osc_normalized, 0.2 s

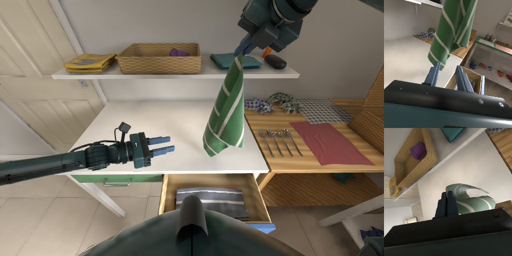R 516 -129 1303, 64 28 -71, -10 -89 -44, 2. L 425 81 1034, 41 -89 -21, -91 -42 0, 36. Base. Head 0 43. Camera 112 0 1403, 73 0 -68, 0 -100 0

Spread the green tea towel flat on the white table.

[0.005, 0.022, 0.000, -0.009, 0.000, 0.159, 1.00, 0.023, -0.021, 0.023, 0.000, -0.001, -0.044, 0.34, 0.000, 0.000, 0.000, 0.000, 0.000]
